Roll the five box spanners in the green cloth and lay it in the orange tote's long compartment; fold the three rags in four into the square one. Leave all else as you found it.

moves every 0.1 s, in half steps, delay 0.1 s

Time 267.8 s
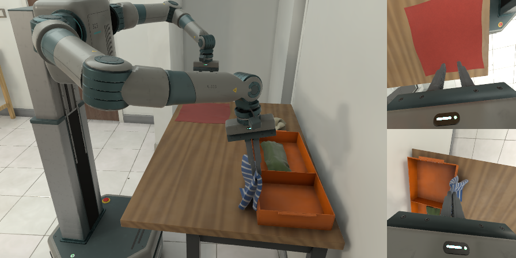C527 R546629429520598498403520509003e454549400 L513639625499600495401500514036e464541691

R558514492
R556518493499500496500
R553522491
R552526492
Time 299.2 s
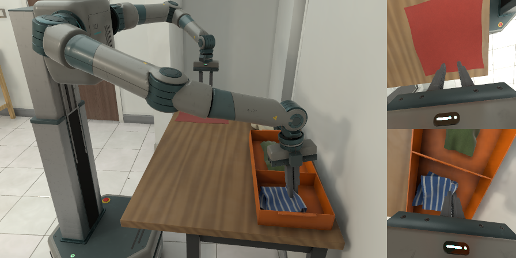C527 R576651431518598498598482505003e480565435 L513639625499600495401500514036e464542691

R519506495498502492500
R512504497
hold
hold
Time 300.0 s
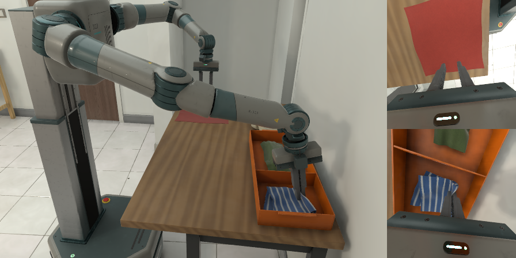C527 R580652431522598497598478504003e482566439 L513639625499600495401500514036e464542691

R495500497505520497500
R496500499507524496500e503498503
R496500499508528498500
R496498499508530498500
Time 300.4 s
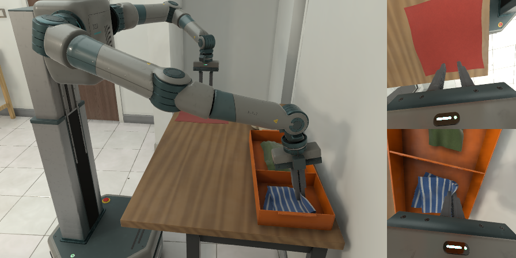C527 R580652430523597497597477492003e481566437 L513639625499600495401500514036e464541691

R496498499508532498500
R496498499506532499500
R496498499506530499500
R496498499506528499500
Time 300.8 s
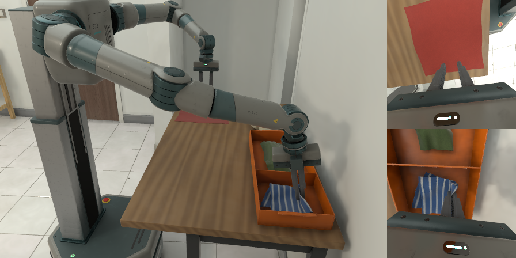C527 R580652430523597497594477475003e481566437 L513639625499600495401500514036e464541691

R496498501506522499500
R496498501504518499500
hold
hold
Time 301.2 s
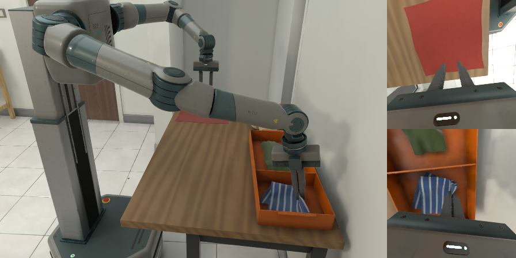C527 R580652430523597497591478464003e481566438 L513639625499600495401500514036e464541691

hold
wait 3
R494498499
R492498500
hold
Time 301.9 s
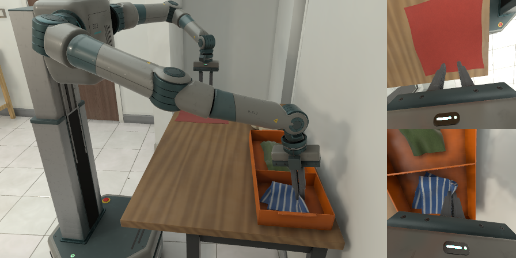C527 R580652430523597497590478463003e481566437 L513639625499600495401500514036e464541691

hold
hold
hold
R496498499498492500500
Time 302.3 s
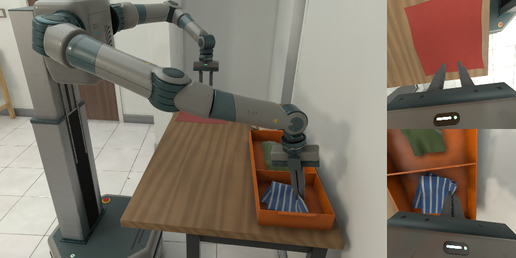C527 R579652430523597497590478463003e481566436 L513639625499600495401500514036e464541691

R498498499496482501500
R498498499494470501500
R497498497492462500500
R495498497491458498500
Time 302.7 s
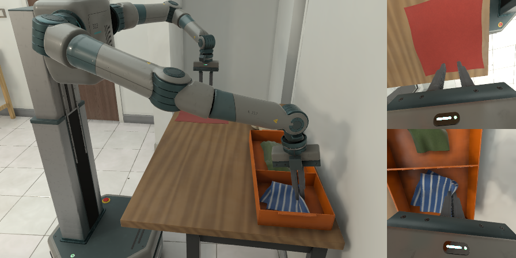C527 R580652430523597497594477476003e481566437 L513639625499600495401500514036e464541691

R495498497489458498500
R494498499491464498500
R496498501493472498500
hold
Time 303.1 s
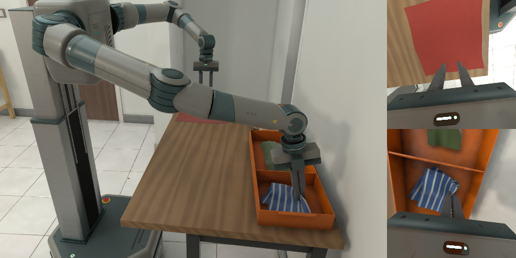C527 R580652430524597497597476497003e480566435 L513639625499600495401500514036e464541691

hold
R496498499
hold
hold
R500496498498498499513
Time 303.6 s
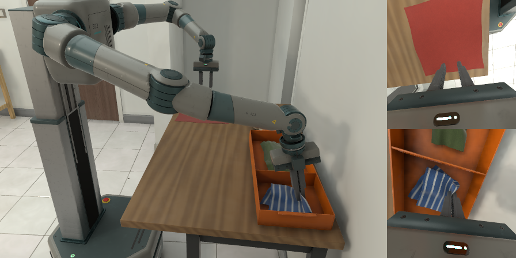C527 R580652430525597497597475500003e479566434 L513639625499600495401500514036e464541691

R505492497497498497527
R511490495497498495500
R514486497499500494506
R516484498499500494500
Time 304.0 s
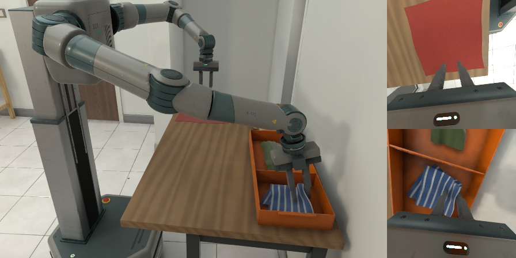C527 R581651429526596496596474501036e480566435 L513639625499600495401500514036e464541691

R516478498500500492500
R518472498
R516464496498500492500
R514458497
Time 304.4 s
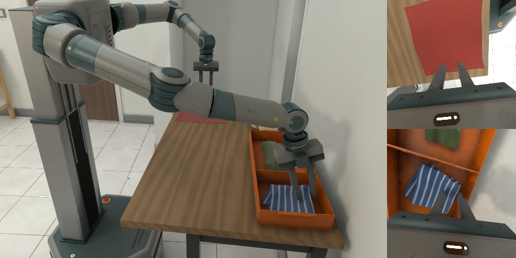C527 R584648429530595496596470501036e481565436 L513639625499600495401500514036e464541691

R505450495e507472494
R490442492500500502500
R475436491501500506500
R463436490502500508500
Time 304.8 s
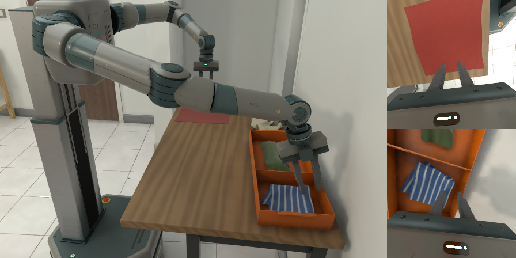C527 R585641428531595495595469502036e480560432 L513639625499600495401500514036e464542691

R459444493502500508500
R468460493501500506500
R479476497
hold
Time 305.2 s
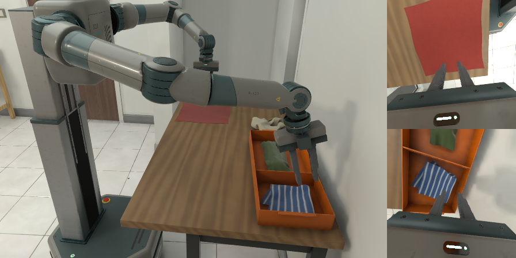C527 R580633427527596495596473501036e477556425 L513639625499600495401500514036e464542691

hold
hold
hold
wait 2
R498498499
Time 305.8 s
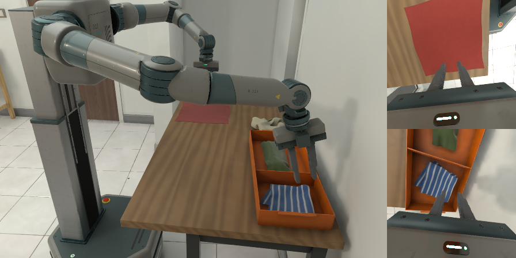C527 R580632427527596496596473501036e477555425 L513639625499600495401500514036e464542691

hold
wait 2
R494500499500496502464
R491500498499490504500
R485500495497482505500
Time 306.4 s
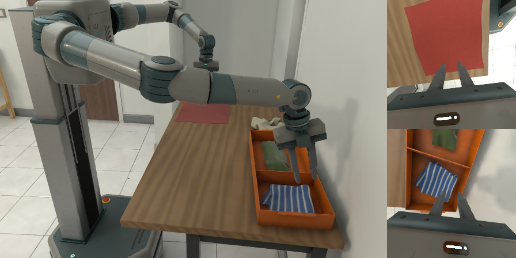C527 R580632427526596496596474502016e477555426 L513639625499600495401500514036e464542691

R480500493496476507500
R475502490494468508500
R471502489494464508500
R469502489492462508500
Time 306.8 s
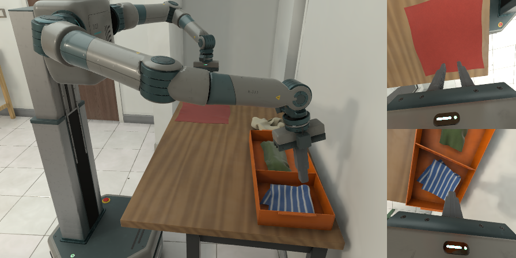C527 R577633426523597497596478516000e476555424 L513639625499600495401500514036e464542691

R469502489492460510500
R469502489494460510500
R469502489494460510500
R469502489494460510500e500496498
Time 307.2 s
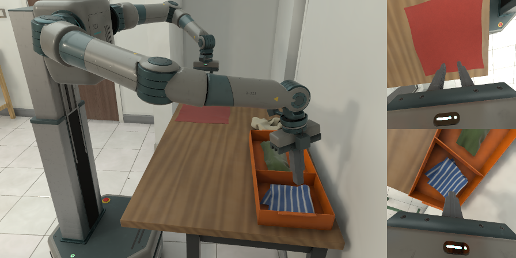C527 R573633424519598498592483537000e475555422 L513639625499600495401500514036e464542691

R469502489494460510500e498496499
R469502489494460510500e498494499
R469502489496460509500
R469502489496460509500
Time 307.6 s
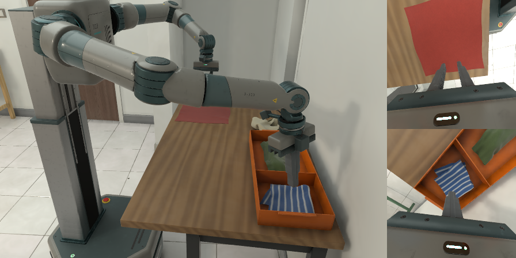C527 R568634423515599498582489556000e473554420 L513639625499600495401500514036e464542691

R471502489496460509500
R471504489496460509500
R469508489498460509500
R469514491498460509500
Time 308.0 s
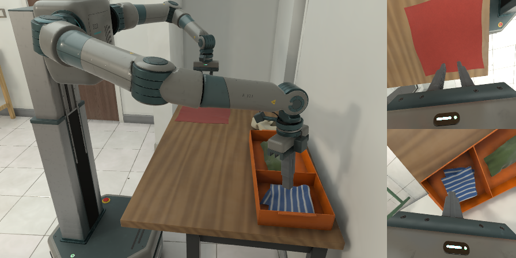C527 R564635421510599498568494573000e472555419 L513639625499600495401500514036e464542691

R471520490498460509500
R471526492498460511500
R471530492498460511500
R472534494500462510500
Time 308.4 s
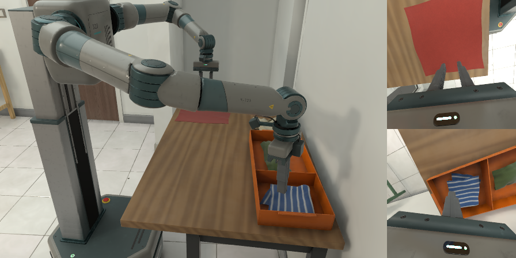C527 R560638419505600499551498586000e472557419 L513639625499600495401500514036e464542691

R474538494500464510500
R478548495502470508500
R485558495501480504500
R489560496500488502500
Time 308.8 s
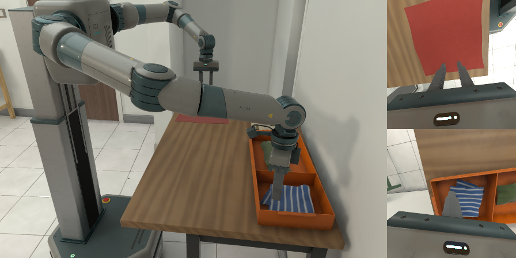C527 R557645419500600500534500594000e472561421 L513639625499600495401500514036e464542691

R494554499
R496534499
hold
hold
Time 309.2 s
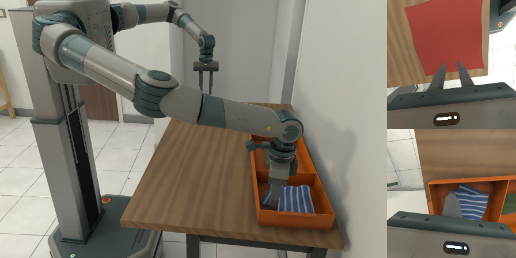C527 R556653418499600500530500595000e473565423 L513639625499600495401500514036e464542691

hold
R498498500
hold
hold
hold
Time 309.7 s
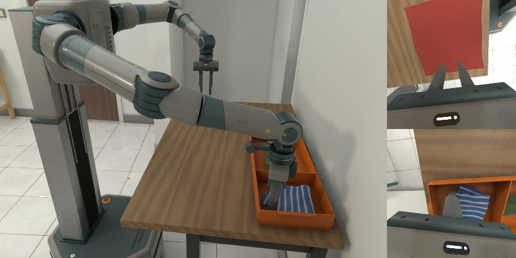C527 R556654418500600500531500595000e473565423 L513639625499600495401500514036e464542691

hold
R496498501
R496500501
R496502499
hold
R496502499
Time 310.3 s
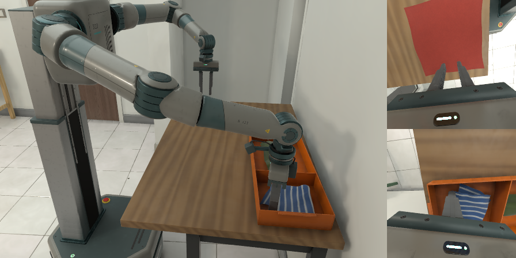C527 R556654418500600500531500595000e473565423 L513639625499600495401500514036e464542691

R496504501
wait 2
R496500501
R495500503
R491502504
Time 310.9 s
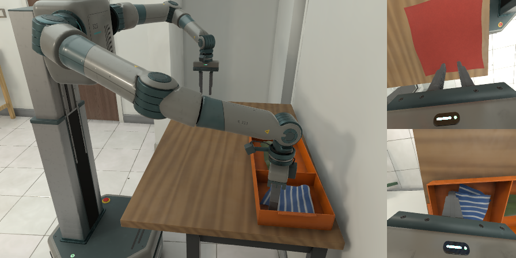C527 R556654418500600500531500595000e473565423 L513639625499600495401500514036e464542691

R487502507
R485502508
R483502508
R483502508
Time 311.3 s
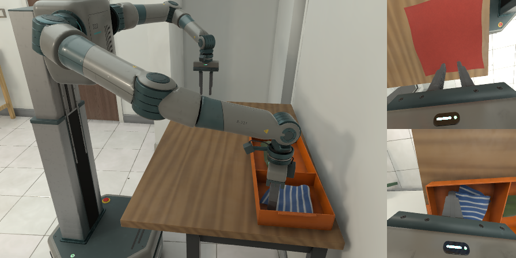C527 R555654419500600500531500595000e472565421 L513639625499600495401500514036e464542691

R483502508
R484502510
R485502508
R487502505
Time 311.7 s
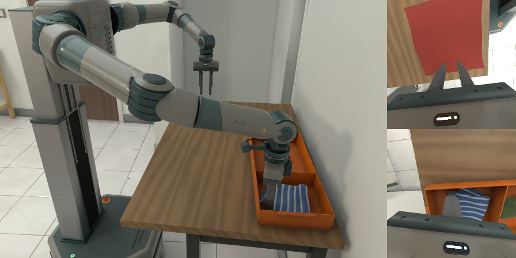C527 R553654421500600500530500595000e470565419 L513639625499600495401500514036e464542691

hold
hold
hold
R496502501
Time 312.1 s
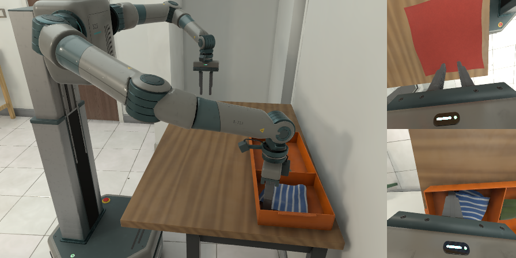C527 R552654421500600500531500595000e469565418 L513639625499600495401500514036e464542691

hold
R498496500500500500500
R498490500
R498480500
R500464500
R504450501500500500540
R515440503500500498500
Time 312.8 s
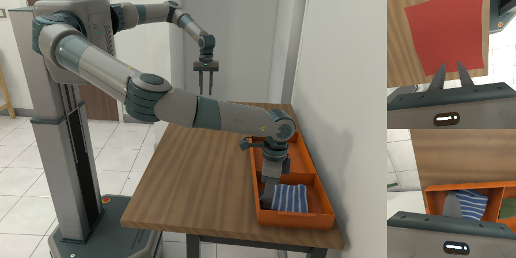C527 R553651421500600500531500595000e469563417 L513639625499600495401500514036e464542691

R526436506499500494500
R539442507498500490500
R545450510499500486500
R552456510498500484500
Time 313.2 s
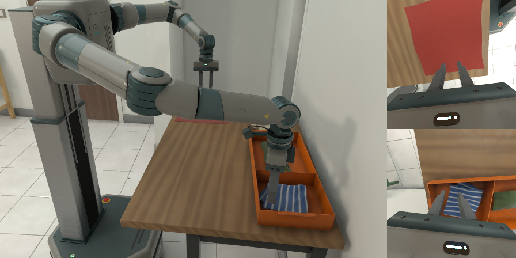C527 R557642422503600499531500595040e471559418 L513639625499600495401500514036e464542691

R552458512498500484500
R552460512498500484500
R548462511498500484500
R539470507
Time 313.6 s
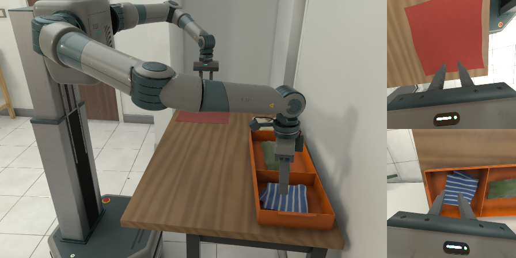C527 R566636424511599498531498595040e473557420 L513639625499600495401500514036e464542691

R528478506498500490500
R517486504
hold
hold
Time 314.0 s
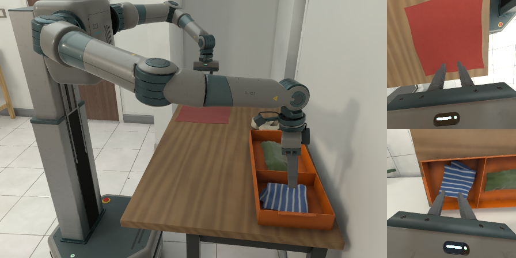C527 R570633425516599497530497595040e474556422 L513639625499600495401500514036e464542691

hold
hold
R492496508500496498496
R485494522500492498500e493494489
R472490539500486500500
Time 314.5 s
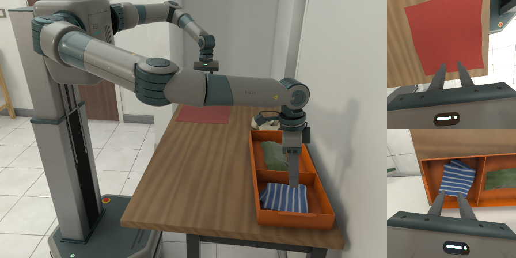C527 R571632426517599497530498595036e474556421 L513639625499600495401500514036e464542691

R464488554499482502500
R457486568499478504500
R453486577497474505500
R450484584497472505500
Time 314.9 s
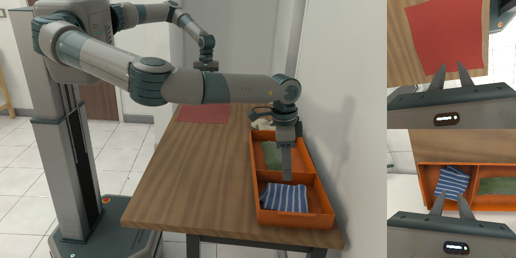C527 R565631434516599498520499598036e471554417 L513639625499600495401500514036e464541691

R450484584497470505500
R448484584498470507500e502488500
R451486586498470507500
R451488588499470506500 L498496499
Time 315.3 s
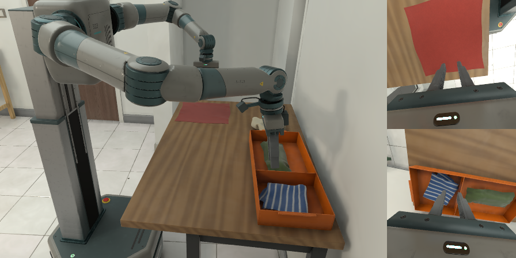C527 R558629447514599498505501600036e470552415 L513639625499600495401500514036e464542691

R453490587499470506500
R453492589499470506500
R455494589499470504500
R458496590499470504500
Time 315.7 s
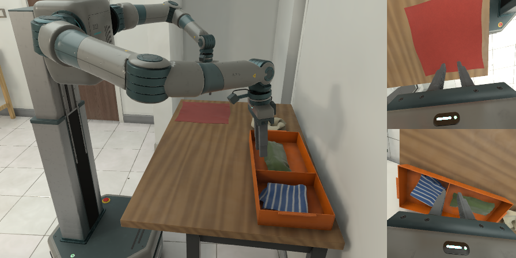C527 R551627461511599499488502599036e471552417 L513639625499600495401500514036e464542691

R458496590499470504500
R460498592499470504500e524500533
R463500593499470504500e528500539
R462502591499470504500e528500541
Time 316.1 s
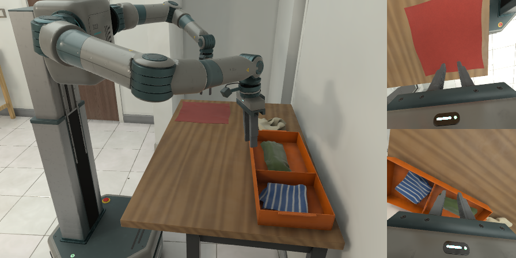C527 R545627475510600500472503596036e474552421 L513639625499600495401500514036e464541691

R463502593501470504500e529504543
R464502591500472502500e526504541
R465502593500470502500 L498498499
R465502593500470502500
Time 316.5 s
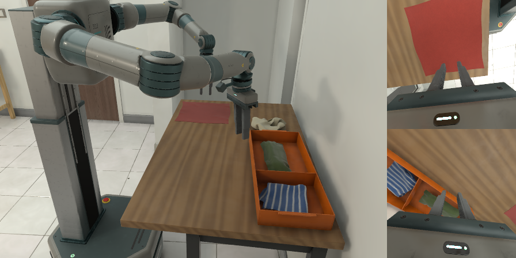C527 R540628490508600501457503590036e478552427 L513639625499600495401500514036e464542691

R465504593500470502500
R465504593500470502500
R465504593500470502500
R465502593500470502500
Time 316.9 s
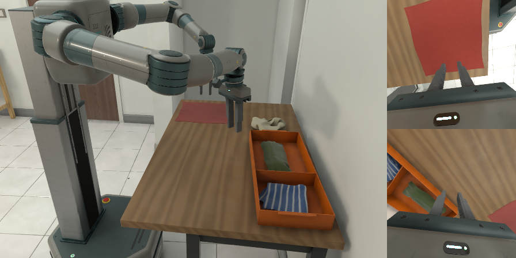C527 R535628505507600502443502582036e482554435 L513639625499600495401500514036e464542691

R465502593500472502500
R465502593500472502500e527502563
R463502593500470502500
R465502593500470502500
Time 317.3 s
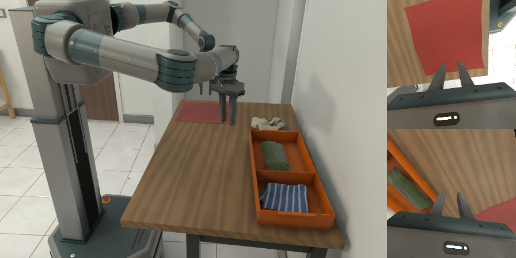C527 R530629519505600502431502572036e487554444 L513639625499600495401500514036e464542691

R465502593502470501500
R465502593502470501500 L498498499
R464502591502470501500 L498500499
R465502593500470502500 L498502499
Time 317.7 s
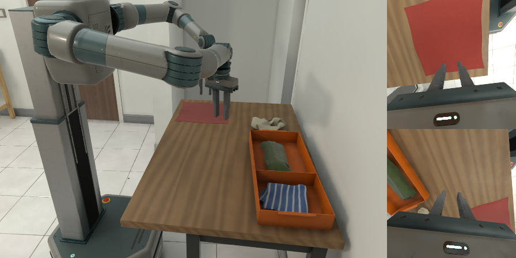C527 R525630534504600504420501560036e490555454 L513639625499600495401500514036e464542691

R465504593500470502500 L498504499
R465504593502472501500e515506579 L498506499
R465504593502472501500e513504579 L498506499
R465506593502472501500 L495508497
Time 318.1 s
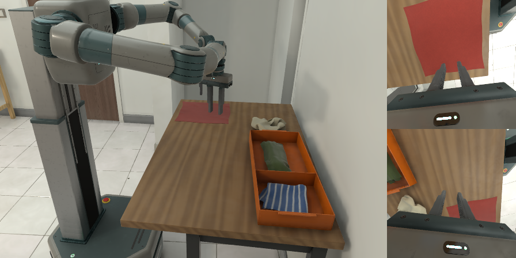C527 R519631549502600504412500547036e492556466 L513640625499600495401500514036e465542691

R465510593502472500500 L495508497
R465518595502472500500 L496508499
R466526597502474500500 L498508499500502500500
R467534596502476500500 L498508499
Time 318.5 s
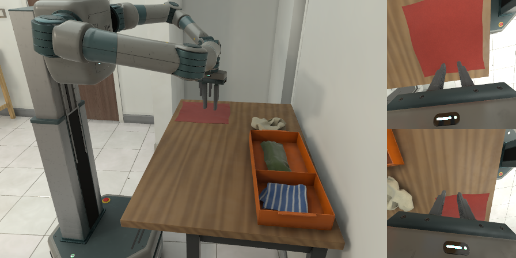C527 R514633564501600505405499533036e493558479 L512641625499600495401500514036e465543691

R469540596502478500500 L498508499
R472542591501482498500 L498506499
R474542582500484498500e487520585 L498506499
R479534569500486498500e487516575
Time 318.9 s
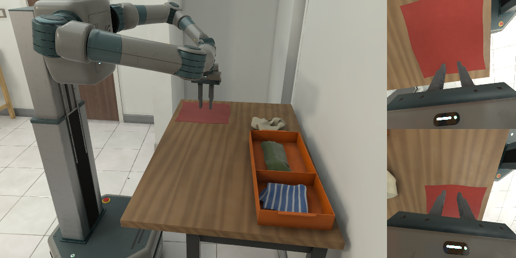C527 R510639579500600506402499521036e492563494 L512643625499600495401500515036e465543691

R483526551 L498502499
R489516531501494498500
hold
R497502505 L497498497
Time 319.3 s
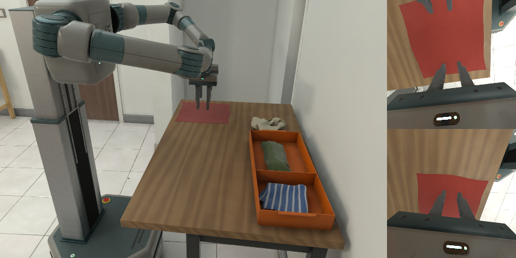C527 R508644587500600505401499516036e491564500 L512644625499600495401500515036e465543690

R496498501
hold
hold
R498512499500498500500 L498514499
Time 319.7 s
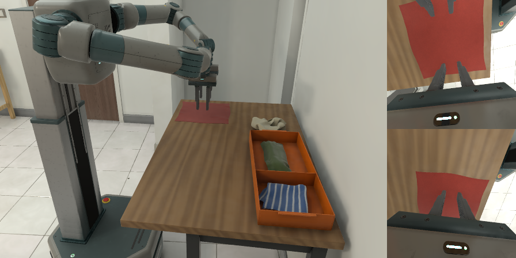C527 R508644588501600506401500516036e491564501 L512644625499600495401500515036e465543690

R497528497500496500500 L500530498
R497542497500494500500 L500542498500498498500
R498546499 L500546498
R500542498500496500500 L498542499
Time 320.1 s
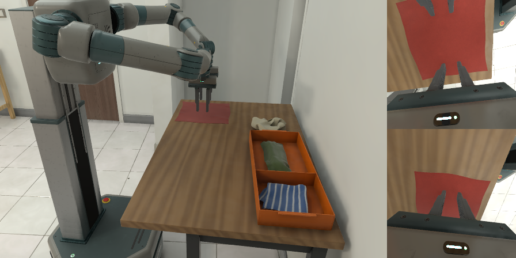C527 R508648587500600505401500514036e490568501 L513648625499600495401500514036e466546689

R500536498 L498536499500498500500
R500526498 L498526499
R498518499 L498516499500498500500
R500510498 L498508499
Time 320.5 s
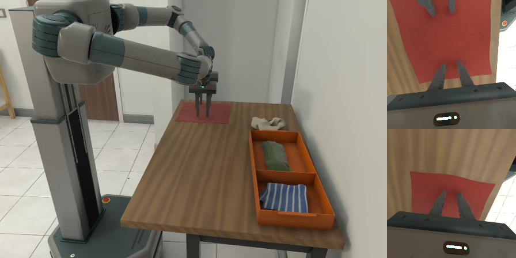C527 R508654588500600505401499512036e489571502 L512654625499600495401500513036e468548688

hold
hold
hold
hold
